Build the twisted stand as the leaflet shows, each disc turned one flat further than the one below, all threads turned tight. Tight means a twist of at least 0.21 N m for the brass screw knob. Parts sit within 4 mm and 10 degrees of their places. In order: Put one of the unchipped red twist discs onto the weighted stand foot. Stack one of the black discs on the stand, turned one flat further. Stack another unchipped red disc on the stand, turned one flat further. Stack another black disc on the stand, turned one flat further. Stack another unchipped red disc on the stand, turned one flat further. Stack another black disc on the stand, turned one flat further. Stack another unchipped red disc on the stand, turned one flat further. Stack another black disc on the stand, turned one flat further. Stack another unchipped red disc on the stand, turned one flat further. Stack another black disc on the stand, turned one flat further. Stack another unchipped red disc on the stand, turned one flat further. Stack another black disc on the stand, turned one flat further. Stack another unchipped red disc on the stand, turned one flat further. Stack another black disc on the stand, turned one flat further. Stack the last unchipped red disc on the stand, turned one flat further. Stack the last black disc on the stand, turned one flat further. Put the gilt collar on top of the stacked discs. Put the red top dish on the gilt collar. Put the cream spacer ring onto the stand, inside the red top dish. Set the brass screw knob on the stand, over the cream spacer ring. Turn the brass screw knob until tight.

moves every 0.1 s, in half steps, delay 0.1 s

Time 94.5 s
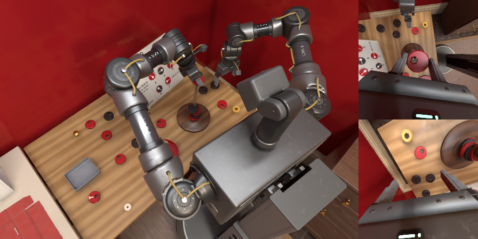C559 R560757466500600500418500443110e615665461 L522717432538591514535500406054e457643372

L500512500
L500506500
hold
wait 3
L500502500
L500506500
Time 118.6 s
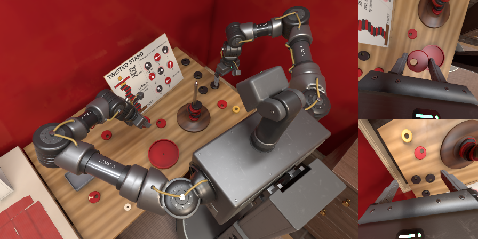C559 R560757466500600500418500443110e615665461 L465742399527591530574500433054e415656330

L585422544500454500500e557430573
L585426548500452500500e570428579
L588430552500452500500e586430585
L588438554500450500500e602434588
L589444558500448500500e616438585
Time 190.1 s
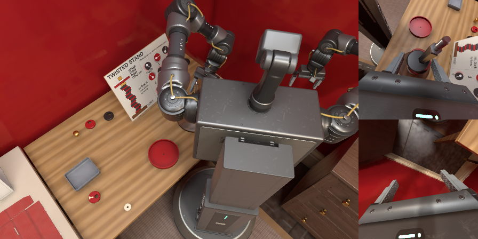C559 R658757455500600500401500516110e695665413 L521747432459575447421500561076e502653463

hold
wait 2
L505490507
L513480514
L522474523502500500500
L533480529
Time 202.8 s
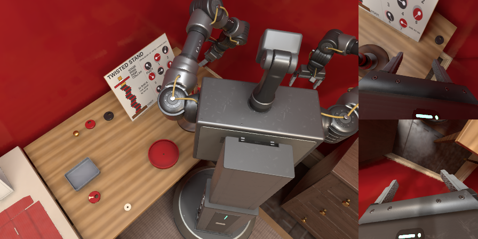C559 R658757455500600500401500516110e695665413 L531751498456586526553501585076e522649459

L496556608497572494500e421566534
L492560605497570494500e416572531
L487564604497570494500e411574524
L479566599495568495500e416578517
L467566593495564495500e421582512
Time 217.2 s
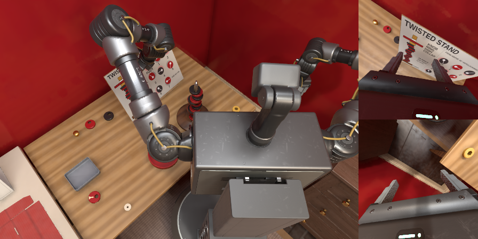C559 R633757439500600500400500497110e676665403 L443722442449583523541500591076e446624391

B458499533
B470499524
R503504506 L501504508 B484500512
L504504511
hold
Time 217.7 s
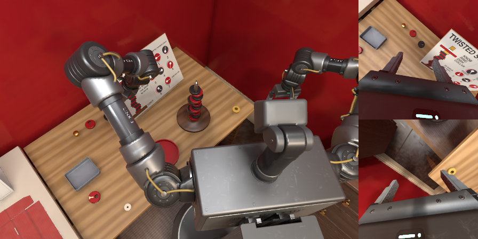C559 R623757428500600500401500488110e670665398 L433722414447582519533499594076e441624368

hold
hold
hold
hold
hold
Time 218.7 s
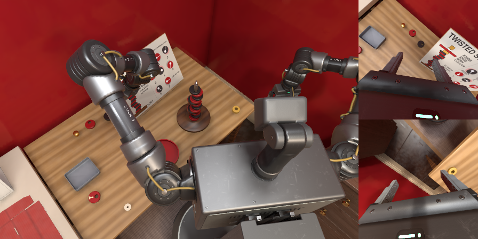C559 R623757429500600500401500488110e670665398 L433722415447582519533500594076e441624369

L510486498
L511484496
L506490497
L483520505500504498500e474526500
L454558514499508496500e439564498
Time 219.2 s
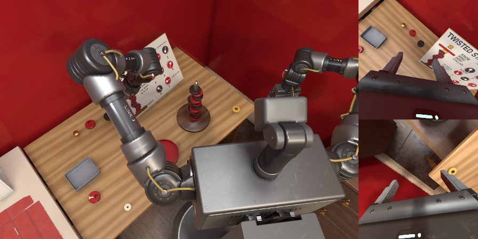C559 R623757429500600500401500488110e670665398 L435720415447582519533500594076e440624368

L429586514497510494500e409598489
L417588510497512492500e400606471
L411582503497514492500e400600452
L408574498499516492500e406598439
L408572498499516494500e418600437
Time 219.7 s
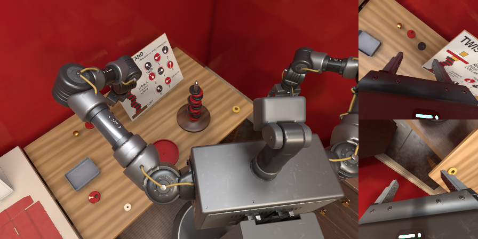C559 R623757429500600500401500488110e670665398 L416740418454586521543500590076e417649360

L407576502497518494500e432598437
L408580510497518492500e451594450
L411580515497516492500e470578465
L414582517497514494500
L418584518499514496500
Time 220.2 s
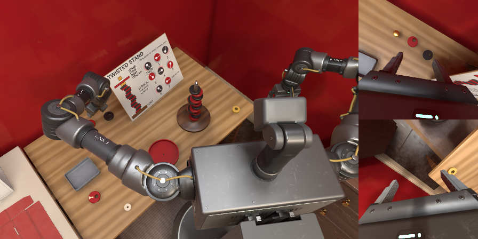C559 R623757429500600500401500488110e670665398 L393760420463590524555501584076e407670350

L424584521499514496500
L434584519499512496500e516562522
L452574514500510498500e518558521
L473560509e517546515
L489540506502504500500e512530510
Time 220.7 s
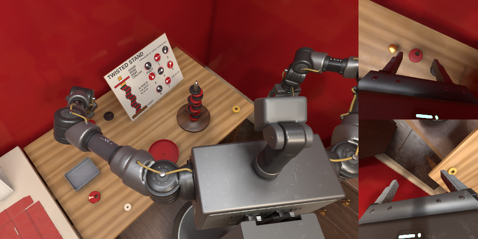C559 R623757429500600500401500488110e670665398 L376781423468591525563500578076e411684355

L499524504e507520505
L500512500500500500500
L500506500
L500502500
hold
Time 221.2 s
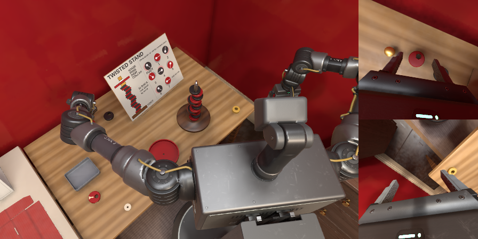C559 R623757429500600500401500488110e670665398 L375786424469591526563500577076e412687356

hold
L500508500
L500518500500502500500
L502536500500504500500
L502548500
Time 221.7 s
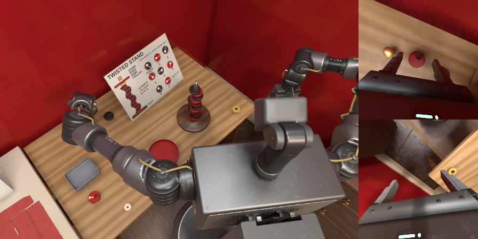C559 R623757429500600500401500488110e670665398 L376789424469591526564500577076e413690357

L500550500
L500542500
L500530500
L500518500
hold
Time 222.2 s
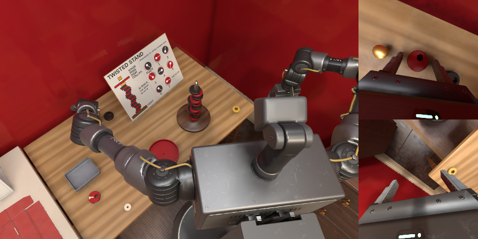C559 R623757429500600500401500488110e670665398 L376799424469591526565500576076e417697360

hold
hold
L500500500500502500460
L500500500500502500460
L500500500500500500460
L500500500500500500460
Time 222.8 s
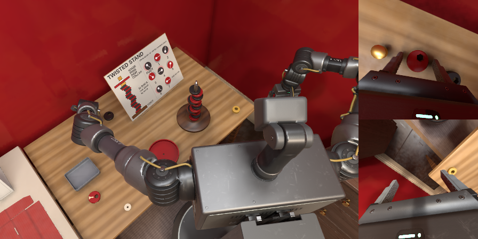C559 R623757429500600500401500488110e670665398 L376799424469591527565500576062e417698360

L500500500500500500460
L500500500500500500490
L504492497500500500490
L507482495500500500490
L516462489500504500500
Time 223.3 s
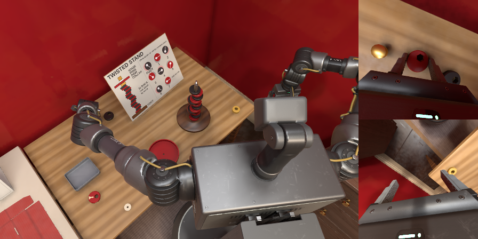C559 R623757429500600500401500488110e670665398 L376798423469591526565500576054e415696359

L532440484500512500500
L552422481500522500500
L574414481500536500500
L591414484500546498500
L602416489500552498500e471440452
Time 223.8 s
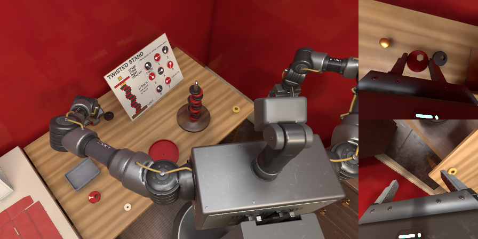C559 R623757429500600500401500488110e670665398 L391779419476591534581500559054e404680345

L606420494500558498500
L611424495498560500500
L613426497498562500500
L614428501498562498500
L615432507500564498500
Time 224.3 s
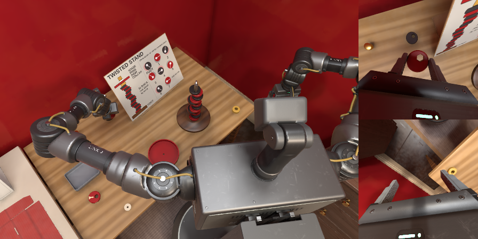C559 R623757429500600500401500488110e670665398 L419759418495591541599500510054e401669338

L615434511500564500500e509466517
L616436516500564500500e518462533
L617438518498564500500e524458543
L618440522498564498500
L618440524498564498500
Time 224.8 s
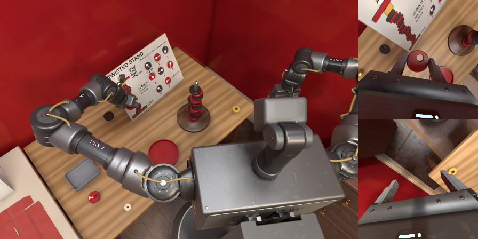C559 R623757429500600500401500488110e670665398 L448743422518591537590500456054e406660347

L616442525500562500500
L616444525500560500500
L618444524500556500500e561456569
L619442522500554500500e569456569
L619444520500552500500e572458565
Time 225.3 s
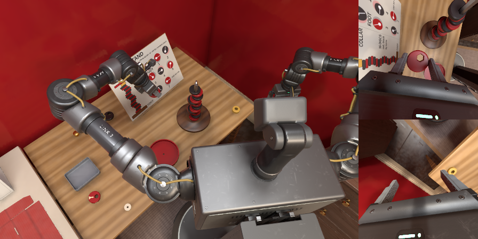C559 R623757429500600500401500488110e670665398 L478729429533591523555501417054e420650364

L617444518500548500500e580458561
L619446518500546498500e587458560
L618448516500542500500
L610458515500536500500
L595472512500528500500
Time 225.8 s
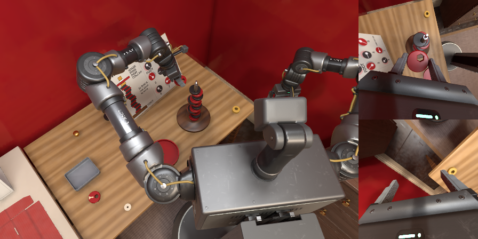C559 R623757429500600500401500488110e670665398 L508715433539592508519500402054e442640379

L568492508500518498500
L537508504502510498500
L513516502
L502518500
L502514500500500500500
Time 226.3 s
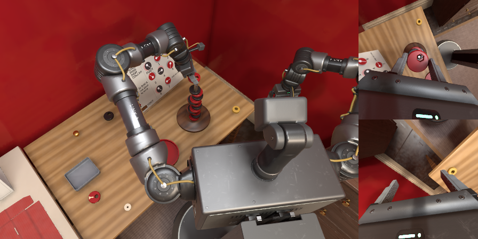C559 R623757429500600500401500488110e670665398 L518717435541591505510501401054e449641383

hold
hold
hold
hold
hold
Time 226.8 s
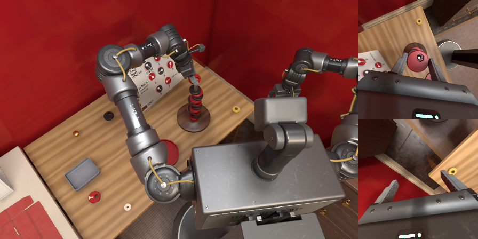C559 R623757429500600500401500488110e670665398 L518718435541591504510500400054e450641384

hold
L500502500
L500506500
L498512500
L498512500
L498512500
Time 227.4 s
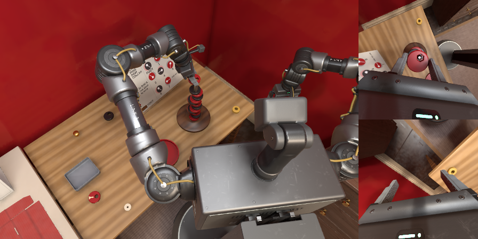C559 R623757429500600500401500488110e670665398 L518720435541591504510500400054e449643384

L500512498
L500512498
L500512500
L500512500
L500512500500502500500
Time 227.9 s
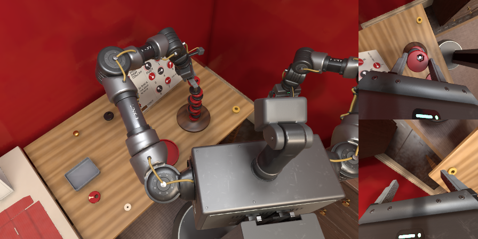C559 R623757429500600500401500488110e670665398 L518722435541591504510500401054e449645385

L500510500
L500508500
L500506500
L500506498
L500506498
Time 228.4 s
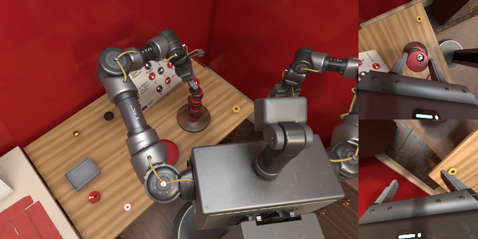C559 R623757429500600500401500488110e670665398 L518725435541591504509500400054e449646385

L500506500
L498506500
L498508500
L498510500
L498510500
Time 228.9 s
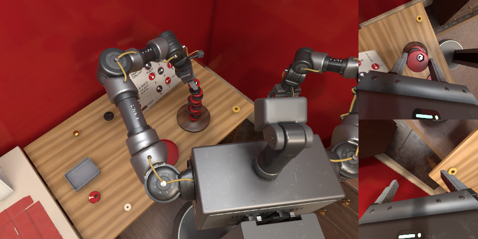C559 R623757429500600500401500488110e670665398 L518727435541591504509500400054e449647385

hold
hold
L498502498
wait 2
L498508500
L498518500
